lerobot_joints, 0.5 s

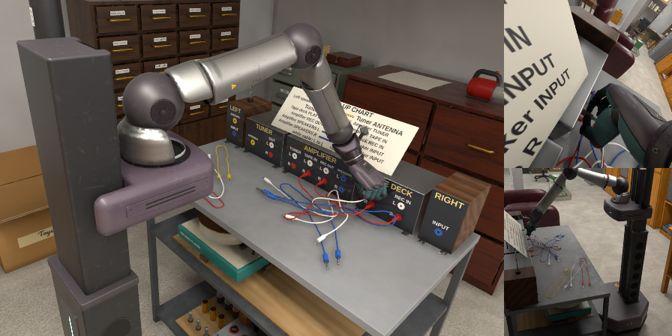R joints 13 75 12 65 107 -46 -46, 688 -170 66, 19 2 -98, 7 -100 0, 1, tips 19 35 106, 19 55 109, 6 46 62, -10 43 56, -22 42 51. Torso joints 820. Base. Camera -328 -666 697, 63 63 -46, 73 -68 6
{"j1.pos": 12.7, "j2.pos": 74.7, "j3.pos": 11.6, "j4.pos": 64.8, "j5.pos": 107.4, "j6.pos": -46.1, "j7.pos": -45.8, "grip.pos": 1, "thumb_x.pos": 18.7, "thumb_y.pos": 34.8, "thumb_z.pos": 106.2, "index_x.pos": 18.6, "index_y.pos": 55.3, "index_z.pos": 108.5, "middle_x.pos": 6.5, "middle_y.pos": 45.7, "middle_z.pos": 62.1, "ring_x.pos": -10.0, "ring_y.pos": 43.2, "ring_z.pos": 55.8, "little_x.pos": -22.0, "little_y.pos": 41.8, "little_z.pos": 50.9, "t1.pos": 820.3, "forward.pos": 0.0, "left.pos": 0.0, "turn_left.pos": 0.0}

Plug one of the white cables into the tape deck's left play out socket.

{"j1.pos": 12.7, "j2.pos": 75.1, "j3.pos": 11.8, "j4.pos": 63.9, "j5.pos": 107.5, "j6.pos": -46.3, "j7.pos": -46.2, "grip.pos": 0, "thumb_x.pos": 19.6, "thumb_y.pos": 49.4, "thumb_z.pos": 97.7, "index_x.pos": 20.9, "index_y.pos": 42.3, "index_z.pos": 100.1, "middle_x.pos": 6.5, "middle_y.pos": 44.7, "middle_z.pos": 63.1, "ring_x.pos": -10.2, "ring_y.pos": 43.4, "ring_z.pos": 55.6, "little_x.pos": -21.6, "little_y.pos": 41.6, "little_z.pos": 51.2, "t1.pos": 820.3, "forward.pos": 0.0, "left.pos": 0.0, "turn_left.pos": 0.0}
